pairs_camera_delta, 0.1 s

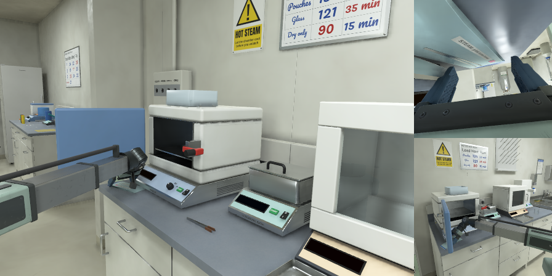R -400 201 1293, -51 55 66, -75 8 -65, 94. Camera 1276, 2 -99 -15

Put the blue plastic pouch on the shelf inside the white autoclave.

position x=-4 y=+2 z=+5
